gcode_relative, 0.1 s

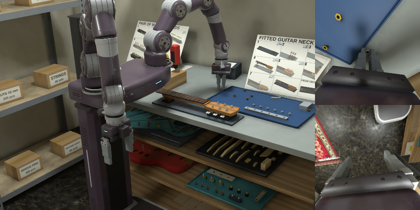R 300 -337 87, 0 0 -100, 0 100 0, 94. L 175 557 32, 0 0 -100, -92 -40 0, 15. Base. Camera 1188 -1164 767, -60 70 -39, 77 63 -5

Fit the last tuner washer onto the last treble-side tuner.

T2 G91 G1 X6.3 Y-2.4 Z0.2 A0.0 B0.0 C0.0 S14.5
